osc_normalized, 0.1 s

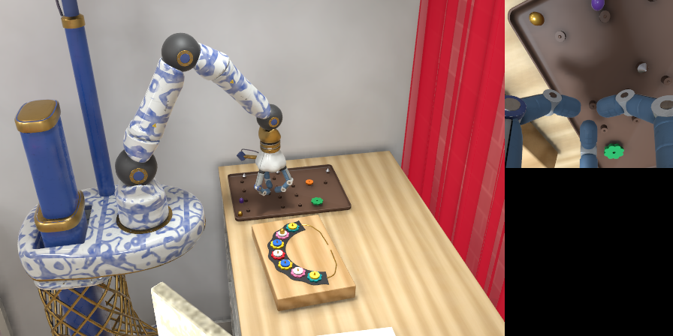R 440 82 905, 1 0 -100, 78 63 1, 19, tips 0 -18 132, 15 9 132, -15 8 132. Base. Camera 245 -1366 1871, 8 85 -52, 99 -12 -4

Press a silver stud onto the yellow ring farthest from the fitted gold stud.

[0.000, 0.115, -0.037, 0.004, 0.006, 0.013, 0.73, 0.000, 0.000, 0.000, 0.000, 0.000, 0.000, 0.000, 0.000, 0.000, 0.000, 0.000, 0.000]
